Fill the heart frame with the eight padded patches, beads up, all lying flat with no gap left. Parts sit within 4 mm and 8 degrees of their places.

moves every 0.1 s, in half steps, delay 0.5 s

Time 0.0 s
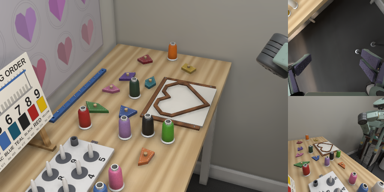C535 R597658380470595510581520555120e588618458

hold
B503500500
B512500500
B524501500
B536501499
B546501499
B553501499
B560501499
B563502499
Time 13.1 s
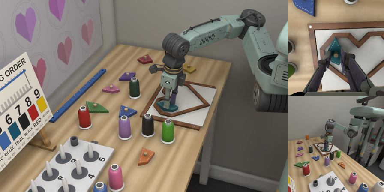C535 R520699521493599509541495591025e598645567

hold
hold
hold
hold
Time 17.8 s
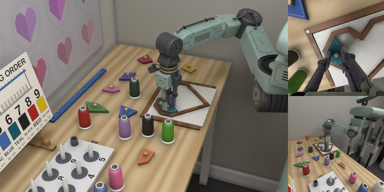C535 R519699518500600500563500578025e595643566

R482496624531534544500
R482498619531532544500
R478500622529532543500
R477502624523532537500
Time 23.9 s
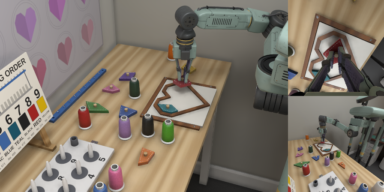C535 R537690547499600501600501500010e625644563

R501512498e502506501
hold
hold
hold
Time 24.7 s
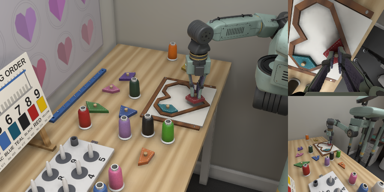C535 R546695530500600500600500502010e630645561

R500510500
R500512500
R500512500
R503512499
R503508499
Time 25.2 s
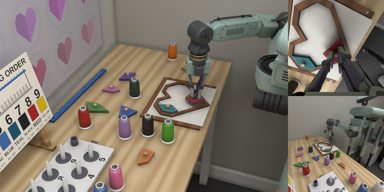C535 R546696530500600500600500502010e630646561

R503506499
hold
hold
hold
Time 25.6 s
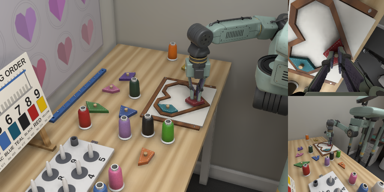C535 R546698530500600500600500502010e630647561

R500500500500500500515
hold
hold
hold
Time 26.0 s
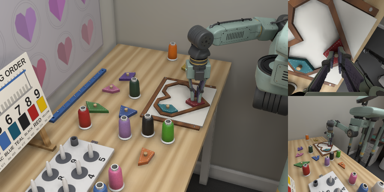C535 R546700530500600500600500502010e631648561

hold
hold
hold
hold
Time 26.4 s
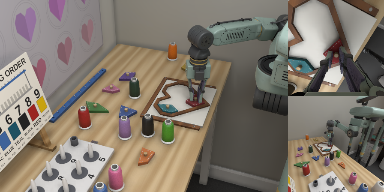C535 R546700530500600500600500502017e631648561

R500490500
R500476500
R495456502502500501500e495474497
R486438504503500504500e488466496
R462424512510502512500e481456497
R438424519517502520500e467456498
R415436523524502531500e463464501
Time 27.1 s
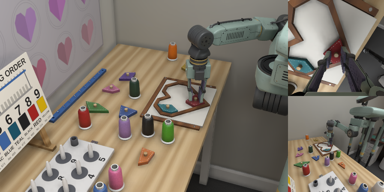C535 R546699530500600500600500502025e631648561

R402458527530502541500e470478502
R393474532534502547500e477490506
R393486532529502547500e473504508
R390494532520502540500e459510512
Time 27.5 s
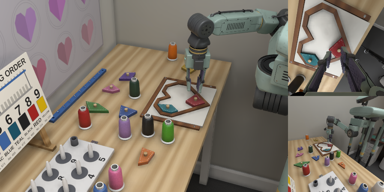C535 R543687531496600503600504502025e629641561

R386500535512500529500e441512517
R383504538505500521500e426512515
R385510538501502514500e421512512
R386518537499502511500e417520511
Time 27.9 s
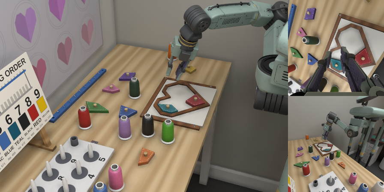C535 R522676537470592524595531503025e621635561

R388526536498500508500e419522507
R399538533499500506500
R418546527497502505500
R441552518
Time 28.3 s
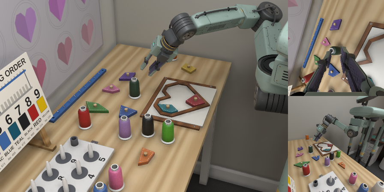C535 R498675544451581533586550506025e609637564

R467552512
R483542507
R494528503499502502500
R500514500
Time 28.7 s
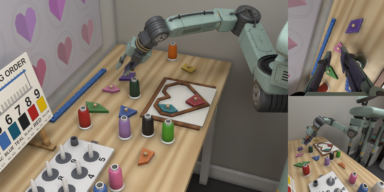C535 R475680552447579532584554505025e591641566

hold
hold
hold
R499504502494500490500
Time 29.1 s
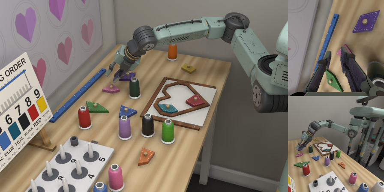C535 R466690555446578531583556504025e584648566

R496506503489500478500
R493510505478500464500
R493516505472500451500e420484476
R491518504470500446500e401488465
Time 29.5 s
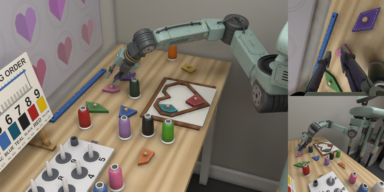C535 R466692555446578532583556503025e584649566

R492518502471500448500e399500460
R495522502475500457500e414508461
R496522503484500471500
R498520504493500487500
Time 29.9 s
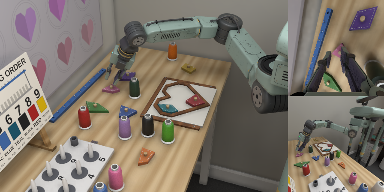C535 R465694556463590522592539497025e577647565

R499520502
R499518502
R500512500500500500475
hold
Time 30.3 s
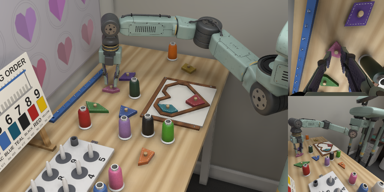C535 R464697556494600503600506493025e557647557

hold
hold
hold
hold
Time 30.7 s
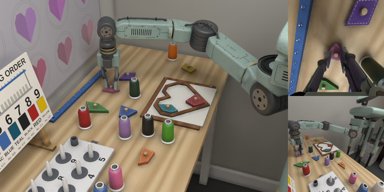C535 R463702557500600500600500493025e553649555

hold
hold
hold
hold
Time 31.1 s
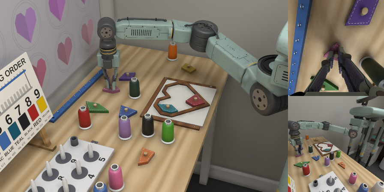C535 R463702557500600500600500493011e553650555

R500492500
R500482500500502500500
R501466498500512500500
R504450497500526500500
R514432494501546498500e507458495
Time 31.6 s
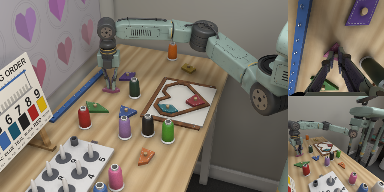C535 R463702557500600500600500493010e553650555

R529422488501566498500e523446499
R549424476500578500500
R569434468500582500500
R581454462498582499500e576460520
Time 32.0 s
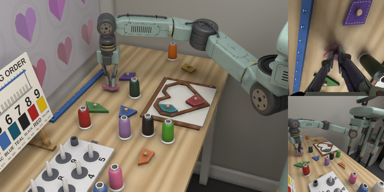C535 R463698557500600500599500489010e553648555

R590470457498584499500e585460518
R596484456498584499500e589464515
R597496454498582499500e589468511
R598506452496584498500e586492514
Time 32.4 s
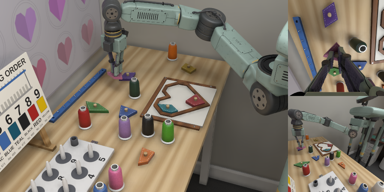C535 R471681553499600501581501441010e559638556

R597514454496586498500e581504514
R590528457498584499500e576510511
R584540461498584499500e569520511
R563552470498580499500
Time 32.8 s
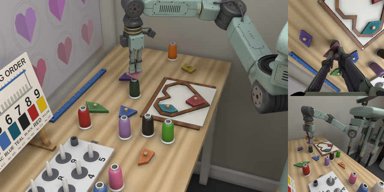C535 R491675544499600501532502405010e576630559

R543558480498574499500e536520508
R524556488498556499500e516536513
R510548494497536501500e507536513
R503534499500518500500e501520507
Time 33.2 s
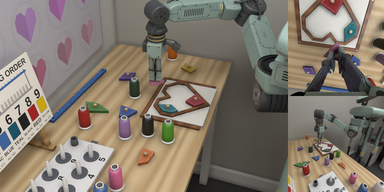C535 R511679534499600502470501405010e594628562

R500518500500506500500e501508503
R501508498
R500502500
R500500500
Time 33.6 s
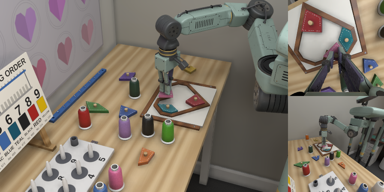C535 R519691530500600501430500429010e602634564

hold
hold
R500504500
R500506500
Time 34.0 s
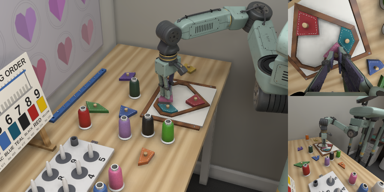C535 R519695530500600500426500433010e602636564

R500508500
R500508500
R500512500
R500514500
R496512500
R494510499
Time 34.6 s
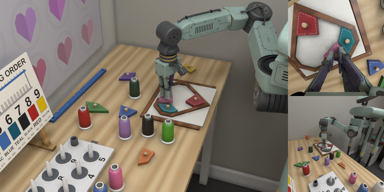C535 R519695530500600500426500433010e603637565

R494508499
R496506500
hold
hold
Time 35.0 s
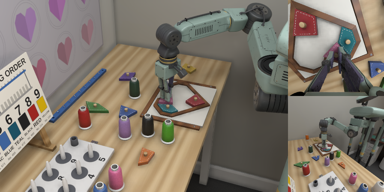C535 R519697530500600500426500432010e602638565

hold
R500500500500500500515
hold
hold
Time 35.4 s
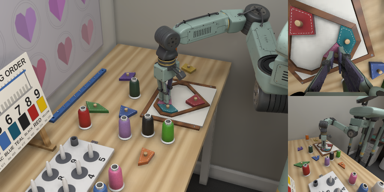C535 R518700530500600500426500433010e601639565

hold
hold
hold
hold
hold
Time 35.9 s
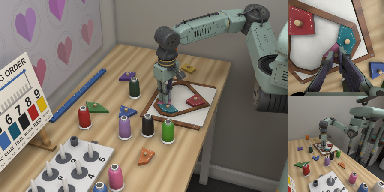C535 R518700530500600500426500432015e601639565

R500490500
R496478498
R477470497503506504500
R452470493505516512500
R423476491509532525500e466472491
R404484490512546538500e463470489
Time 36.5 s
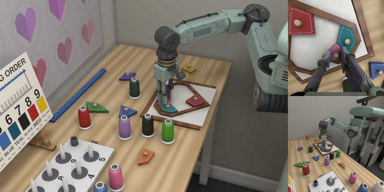C535 R518700530500600500426500432025e601639565

R392490486509552548500
R384496484502552556500e454530505
R385500487496550559500e454552510
R385500487489550560500
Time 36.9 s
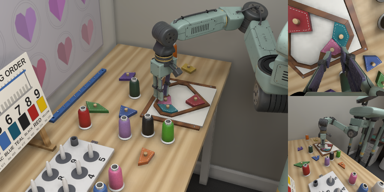C535 R513694529496600502423498437025e598636564

R389500487480548551500
R402502489474544536500
R418502493469544524500e441534491
R433502494468540517500
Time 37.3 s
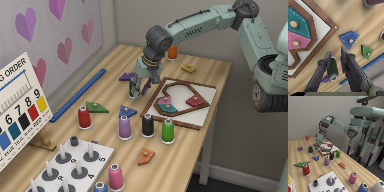C535 R490692526468593515409474467025e588635563

R456500497477528510500
R473500499485518508500
R487500500493510505500
hold
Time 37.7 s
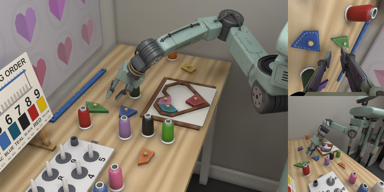C535 R467692524444580520419442504025e576644564

hold
hold
R497502501497500489500
R494506503493500476500
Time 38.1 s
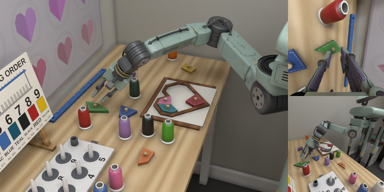C535 R456692523441579519428439532025e568649562

R486510506488500459500
R483516507483500446500e420482458
R479518505482500441500
R481518506483500443500
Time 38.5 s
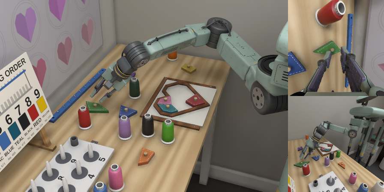C535 R456692523441579519429439534025e567650562

R485520503487500457500
R489520503493500471500
R496522503497500485500
R499522502
